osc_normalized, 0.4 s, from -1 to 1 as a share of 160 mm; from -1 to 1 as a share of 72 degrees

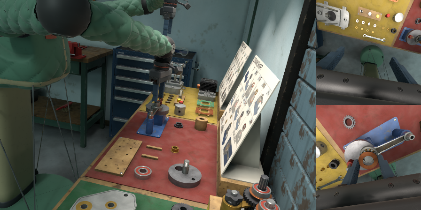R 678 -95 123, -1 -1 -100, -27 -96 1, 44. L 635 226 362, 0 0 -100, 0 -100 0, 110. Base. Camera 848 -1135 475, -15 93 -35, 97 20 11

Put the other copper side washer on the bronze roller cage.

[-0.002, 0.001, -0.003, 0.000, 0.000, 0.000, 0.31, 0.000, -0.002, 0.000, 0.000, 0.000, 0.000, -1.00, 0.000, 0.000, 0.001]
